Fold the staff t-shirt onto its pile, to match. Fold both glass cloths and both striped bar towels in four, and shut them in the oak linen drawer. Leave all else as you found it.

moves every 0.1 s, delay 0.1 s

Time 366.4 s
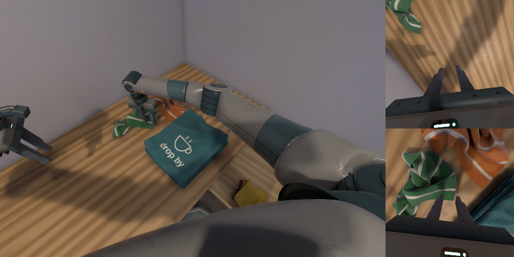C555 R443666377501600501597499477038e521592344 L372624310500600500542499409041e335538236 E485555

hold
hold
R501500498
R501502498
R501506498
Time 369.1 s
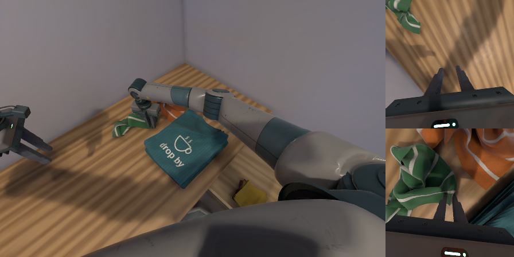C555 R444674376498600501597502477018e524596343 L372624310500600499542499409041e335538236 E485555

R506500498
R506500498500500500496
R506500498
R505500498500500499495
R505500498
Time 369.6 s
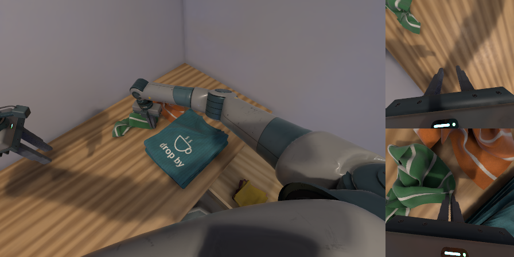C555 R446674376498600501597502477002e526597343 L372624310500600499542499409041e335538236 E485555

R505500498
R504499499
hold
hold
hold
hold
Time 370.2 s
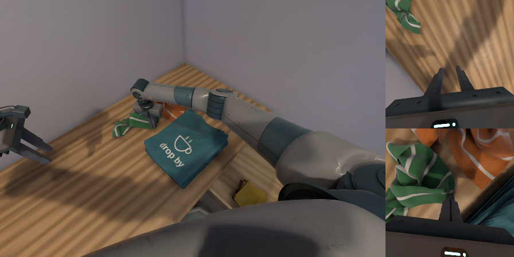C555 R447674376499600501597501477002e527597344 L372624310500600499542499409041e335538236 E485555

hold
R501498499
R501493499500499500500 L503499499
R500486499500497500500 L505500499501499498500
R498474499500494500500 L509502499502498496500
R496465498500491500500 L512503498504497494500
R494458497500489499500 L514503498504497493500
R495455497500488499500 L514503499505496492500
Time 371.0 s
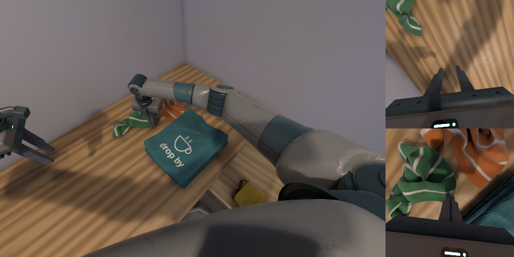C555 R446664376499600501599501485002e527591346 L375625309505600502544499410041e334540233 E485555

R494455498500487499500 L513503500504496492500
R495456499500486499500 L512502501505496492500
R495458499501484499500 L511501502504497492500
R496459500503483499500 L509500502505497493500
R496460499504481500500 L508500502504498493500
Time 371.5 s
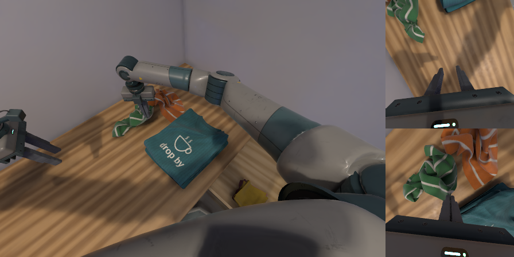C555 R443646375500600502600499507002e525580350 L380627310517598509549499413041e334543228 E485555

R495461500504481500500 L508500501505498493500
R495462500504480500500 L507500501504498493500
R495463500503481500500 L507500501504497493500
R496464500503480499500 L507500502504497494500
R496464501504481499500 L506500502505497494500
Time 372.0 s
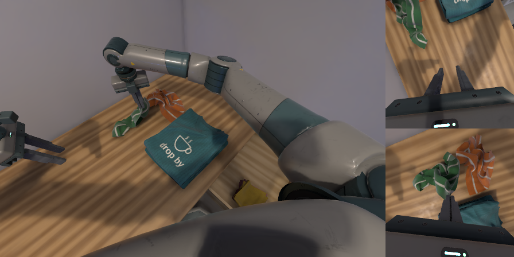C555 R440629376499600508593498536002e524570352 L383627311527595516552499415041e333545223 E485555

R496465500504480500500e496481502 L507499502505498494500
R496465499504480500500e497481502 L506499502505498493500
R497466499504480500500e498482502 L506499502504498493500e499502493
R498467499504481500500 L506500502504498493500
R498467499504481500500 L506499503504497493500
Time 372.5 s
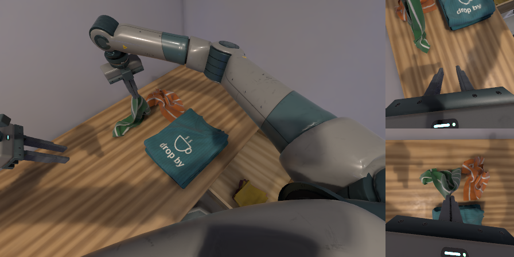C555 R438614376496599514578494562002e524561354 L385627312536590523555499416041e333547218 E485555

R499467499504481499500 L506500502504497494500
R499467498504481498500 L505500503505497494500
R499467497504481497500 L505499503505498495500
R499468496505481496500 L505500504505497495500
R499468497505481495500 L505500504505497495500
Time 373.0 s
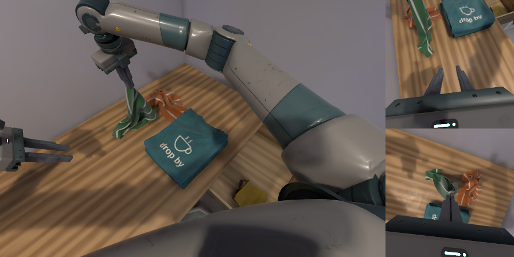C555 R437600376494598519557488581002e524551354 L387628314543585530558500419041e334549214 E485555

R500468497505481495500e494471497 L506500503504497495500
R500469497505482495500e497466497 L506499503504498495500e500502496
R500469497506482496500e498468497 L506499503505497494500
R500469497506481496500 L505499504505497494500
R500470496505481496500 L505500503505497495500
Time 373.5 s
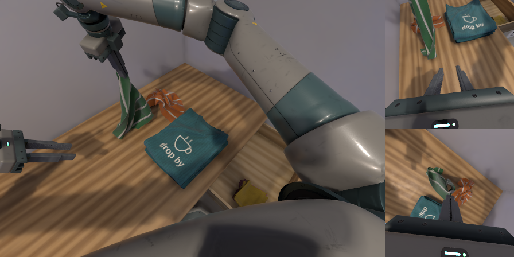C555 R436586375495597526530477592002e523538353 L389628316549579538562500421041e334551211 E485555

R499470497505481495500 L505500504504497495500
R499470497505482495500 L505500504504497495500
R499471497505482495500 L504500504504497495500
R500471497505482496500 L504499504505498495500
R500472497505481496500 L504499504505498495500
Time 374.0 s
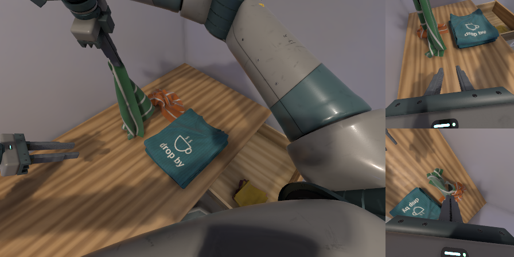C555 R435573374494595531501469595002e522528351 L391629318553572545565500424041e334552210 E485555

R500473497505482496500 L504499504505497495500
R500476497505484496500 L504500504504497495500
R500481498504487497500 L503500503
R501487498503491498500 L502499502502499498500
R501492499502495499500
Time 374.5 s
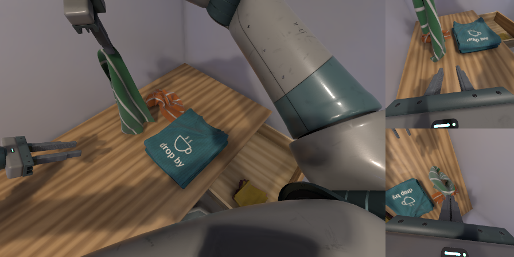C555 R434563373491593536476463590002e523522350 L391629320556566551567499426041e334552209 E485555

hold
R502498499
L502499499
hold
hold
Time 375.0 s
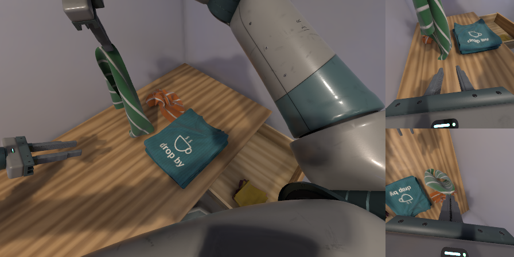C555 R434562373491592537473462588002e523521350 L392629320556565551568500426041e334552209 E485555

hold
hold
L503498500
hold
hold
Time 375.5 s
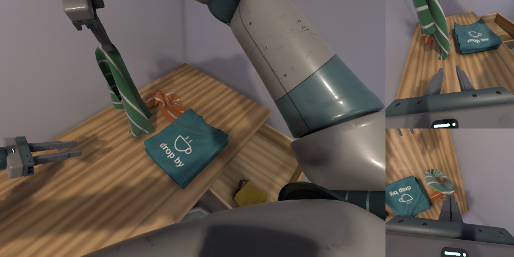C555 R435562373491592537473462588002e523521350 L392629320556565551568499426041e334552209 E485555

L501499499
hold
hold
hold
R501497499 L502496499
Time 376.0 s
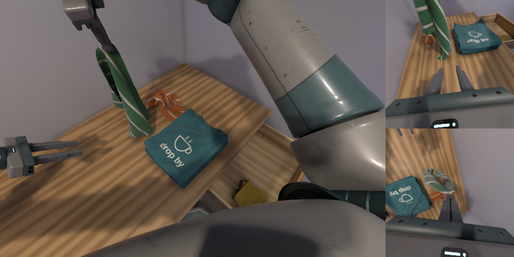C555 R435562373491592537473462589002e523521350 L392629320556565551568500426041e334552209 E485555

R501491499e497494499 L502491499e500491503
R502484499e497486500 L502484499e500483503
R502476499e498478500 L501476500e500475504
R502471499e497474499 L502471499e500473502
R502467499e497472498 L502466500e500473500
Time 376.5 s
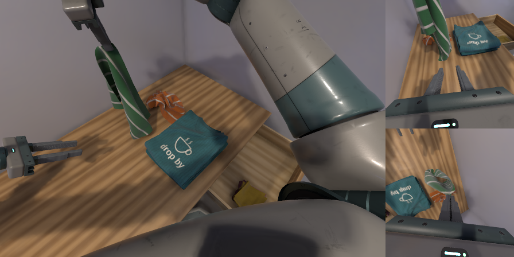C555 R435562373491592537473462588002e523520350 L392629320556565551568499426041e334551209 E485555

R502469499e497473498 L502468499e500475500
R501473498e497476499 L501473499e500476501
R501475499e497477499 L501476499e500475502
R501476499e497478500 L501477499e500476503
R502474499e498476500 L501474500e500474503
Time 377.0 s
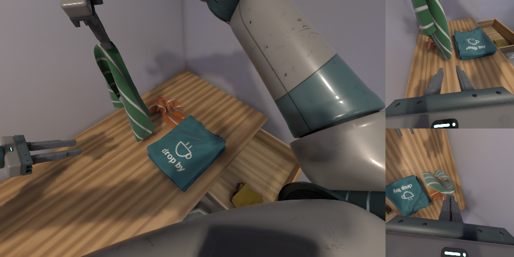C555 R434560373491592537473462589002e523519350 L392627320556565551568500426041e334551209 E485555

R502472499e498474500 L502472499e500473502
R502471499e498473499 L502471499e500472502
R502473499e497475499 L502473499e500473502
R502474499e497476499 L501474499e500475502
R502475499e497477499 L501475499e500476503
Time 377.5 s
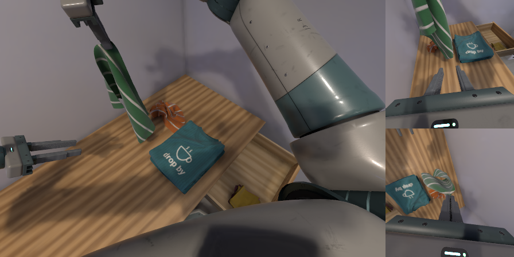C555 R434560373491592537473462589002e523519350 L392628320556565551568500426041e334551209 E485555

R502477499e497479500 L502477499e500477503
R502482498e498482501 L502482499e499476505
Re498489501 L502489499e499484505
hold
hold
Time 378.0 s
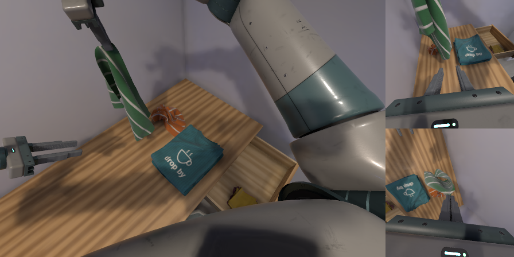C555 R435562373491592537473462588002e523522350 L392629320556565551568500426041e334552210 E485555

R501498500
hold
hold
hold
hold
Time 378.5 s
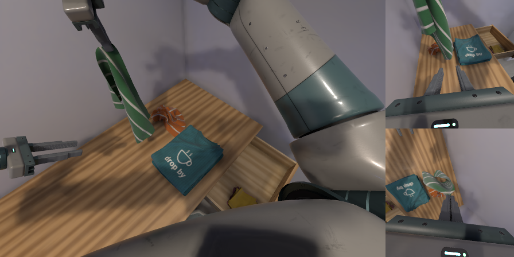C555 R434562373491592537473462589002e523522350 L392629320556565551568500426041e334552209 E485555

L502499499
hold
hold
hold
hold
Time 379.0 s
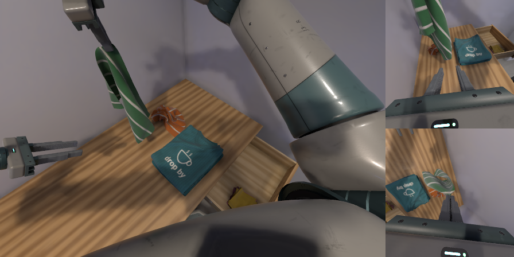C555 R434562373491592537473462589002e523522350 L392629320556565551568500426041e334552209 E485555

hold
hold
hold
hold
hold
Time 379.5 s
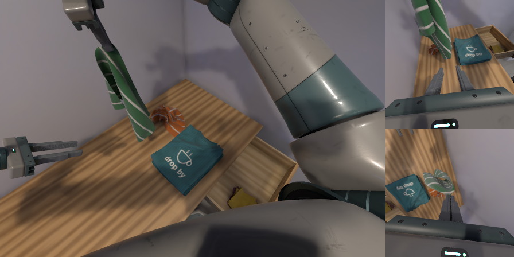C555 R434562373491592537473462588002e523522350 L392629320556565551568500426041e334552209 E485555

hold
hold
hold
hold
hold
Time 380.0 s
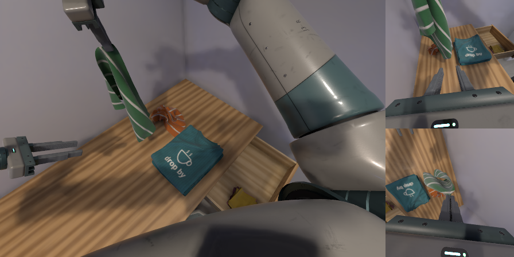C555 R434562373491592537473462588002e523522350 L392629320556565551568500426041e334552209 E485555

hold
hold
hold
hold
hold
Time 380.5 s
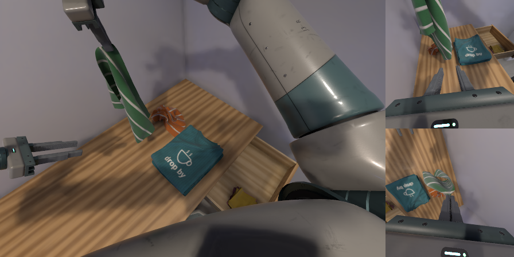C555 R434562373491592537473462588002e523522350 L392629320556565551568500426041e334552209 E485555

hold
hold
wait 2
B500500501
B496502509
B491505522
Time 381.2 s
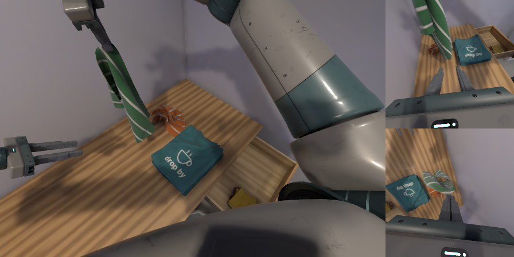C555 R434562373491593537473462589002e523521349 L392629320556565551568499426041e334552209 E485555

B485509536
B479512549
B474514560
B471515567
B469515572
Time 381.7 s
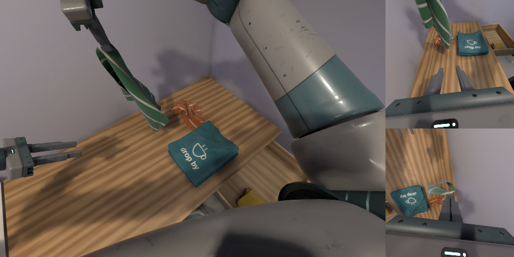C555 R434562372491592537473462588002e523521349 L392629319556565551568499426041e335552208 E485555

B469515573
B470515571
B472514566
B476513558
B481511547
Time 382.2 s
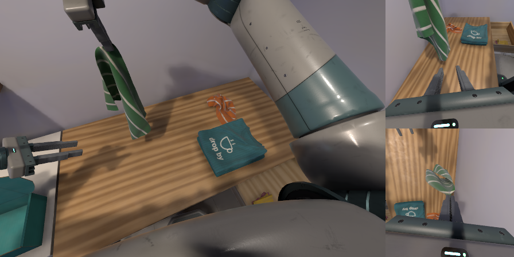C554 R435562373491592537473462588002e524522351 L392629320556565551568500426041e335552210 E485555

B486508534
B492504519
hold
hold
hold
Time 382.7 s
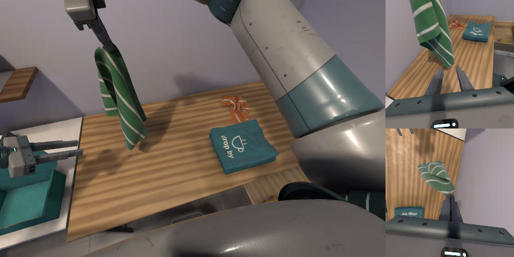C555 R435562374491592537473462589002e524522351 L392629321556565551568500426041e334552211 E485555

R500498497500499500500
R499497494
hold
hold
hold
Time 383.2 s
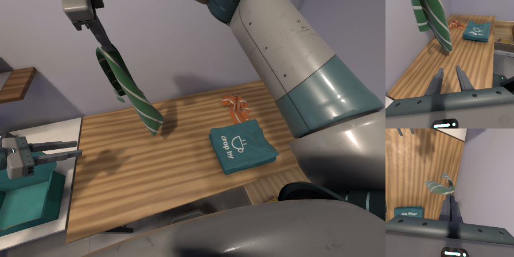C554 R434562373491592537473462588002e524521350 L392629320556565551568500426041e335552210 E485555

L503499501500500500500
hold
hold
hold
hold
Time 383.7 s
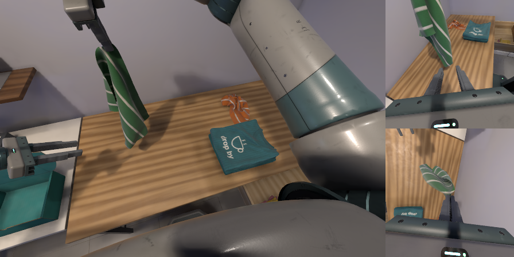C555 R435562373491592537473462588002e523522350 L392629320556565551568499426041e334552209 E485555

R502499499 E510492
E534472
E563448
E582433
E579435
